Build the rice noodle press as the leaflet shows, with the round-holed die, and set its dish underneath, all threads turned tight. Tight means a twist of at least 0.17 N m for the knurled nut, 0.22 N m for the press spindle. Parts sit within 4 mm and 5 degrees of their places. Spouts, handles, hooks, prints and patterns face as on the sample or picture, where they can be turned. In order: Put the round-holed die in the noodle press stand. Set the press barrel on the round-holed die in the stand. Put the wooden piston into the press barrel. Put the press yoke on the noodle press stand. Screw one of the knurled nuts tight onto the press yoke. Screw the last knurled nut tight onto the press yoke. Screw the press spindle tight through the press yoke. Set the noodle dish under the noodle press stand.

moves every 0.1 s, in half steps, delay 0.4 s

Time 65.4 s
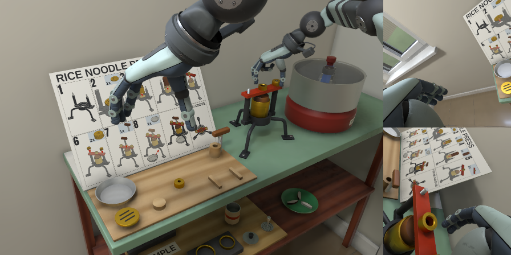C531 R560599486499600499404499527062t516499604i520573606m506574605r492534555e595533423 L489555351500600500595500469081t513510603i518411604m503411605r489410602e543495281

R508498528t493504500
R523496525t494502500
R530496510t495498500
R531496495t497495500
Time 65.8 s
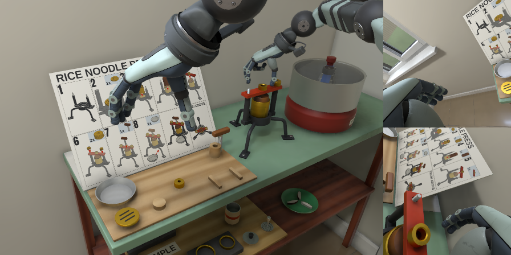C531 R554599489500600499403500526056t517505604i520573606m506574605r492534555e599540426 L488555350500600500595500469081t513510603i518411604m503411605r489410602e543495281

R528498486t499494500
R523500480t501493500e497480497
R516502471500498500500t503493500
R512494470500500500500t504501501m500498500
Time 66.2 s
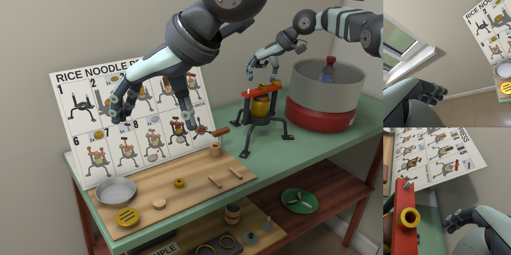C531 R560599494500600500404500526051t510509604i520573606m506574605r492534555e605545427 L489555351500600500595500469081t513510603i518411604m503411605r489410602e543495281

R521490482t505501500i500497499m500497500
R527492494t504512501i499497500m500496500r500500499
R525498496t503525498i499491500m499490499r500500498e509492499
R516500490t502530495i499488499m499487497e497480495
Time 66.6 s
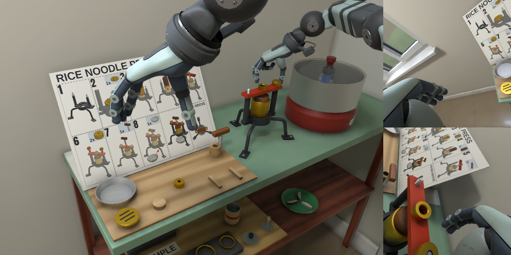C531 R563599490500600499403500526059t508502604i520573606m506573605r492534555e601539426 L489555351500600500595500469081t513510603i518411604m503411605r489410602e543495281

R509498486t500497500i501500500m500499500r500500501
R505496485t500491501i501501500m500501501
R500494487t501488501i501500500m501500502
Rt501509499i500494499m500497500
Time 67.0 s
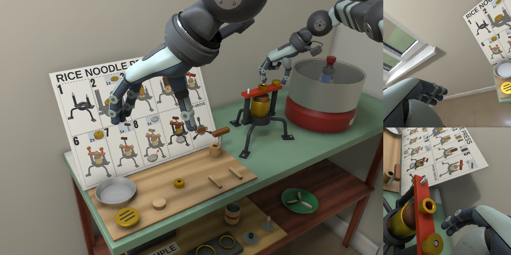C531 R568599489500600499404500527032t512520604i519565606m505564604r492534554e602535425 L489555351500600500595500469081t513510603i518411604m503411605r489410602e543495281

R504498495t502525494i499488498m500490497r500500498
Rt500503500i500499500m500499500r500500501
Rt500497501i500498501m500497501r500500501
Ri500502501m500498502r500500501
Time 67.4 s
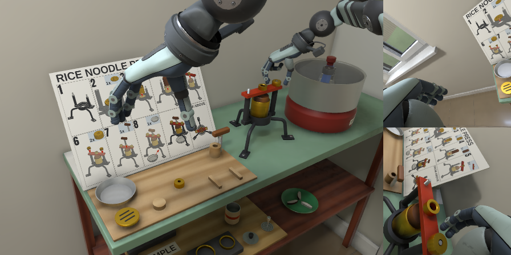C531 R568598487500600499404500526037t513513605i520563605m505563605r492534555e600532424 L488555351500600500595500469081t513510603i518411604m503411605r489410602e543495281

hold
Rt500502500i500499500m500497500
Rt501520495i499489498m500492497r500500498
Rt500503500i500498500m500498500r500499500
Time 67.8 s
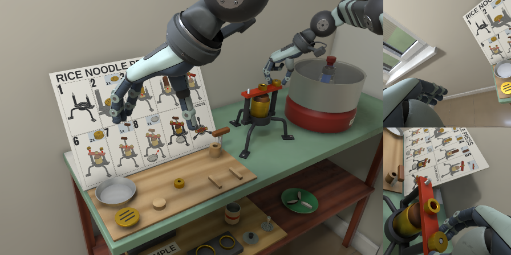C531 R568598488499600499404500526028t513519605i520560605m505559605r492534556e600532424 L489555351500600500595500469081t513510603i518411604m503411605r489410602e543495281

Ri500497500m500499500
Rt501513496i499493498m500493497r499500500
Rt503530488i498485495m499485493r500500498
Rt505540479i497480492m499480490
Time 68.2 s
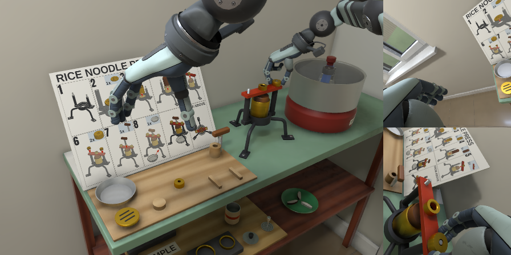C531 R568599488500600499404500526021t513522604i520557605m505556605r492534555e600532424 L489555351500600500595500469081t513510603i518411604m503411605r489410602e543495281

Rt505537481i498481493m499482492r500500497
Ri498481493
Rt506534483i498482494m499483492r500500498
Rt505529487i497485495m500486494r500500498
Rt505523491i497488496m501490495r500500498
Rt504517494i498491497m501493497r500500498
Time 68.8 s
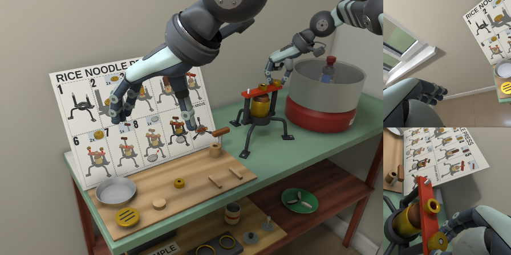C531 R568599488499600499404500526018t512524604i520556605m505554605r492533553e600532424 L489555351500600500595500469081t513510603i518411604m503411605r489410602e543495281

Rt503513496i499493498m502495498r500501498
Rt502511497i499494498m501496498r500501498
R500498494500504500500i499493498e497490495
R499498491500524500500t502516496i498491498m500494498r500501499e468464481
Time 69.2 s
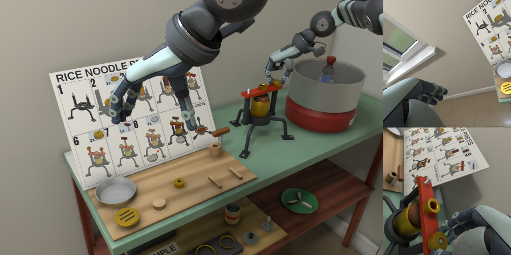C531 R568599488499600499404500526018t512524604i520557605m504553605r491533550e600532424 L489555351500600500595500469081t513510603i518411604m503411605r489410602e543495281

R497498491500546500500t503524491i498487496m500490496r500501499
R498498493500556500500t505531487i498485495m500487494
R500498494500558500500r500501499
R500498494500558500500t508529488
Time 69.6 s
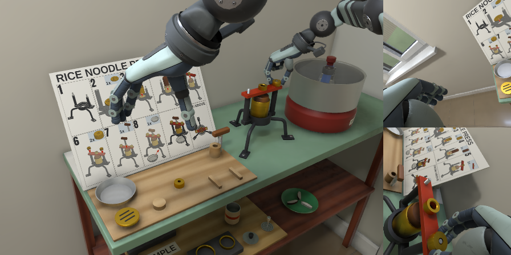C531 R568599488499600499404500529020t512523604i520557605m505554604r491534548e598528422 L489555351500600500595500469081t513510603i518411604m503411605r489410602e543495281

R499498496500558500500t508527489i498487496m500488495
R499500496500558500500t508525491i498488497m500489496
R497498495500558500500t507522492i498490497m500491496
R497500495500558500500t507519494i498491498m500492497
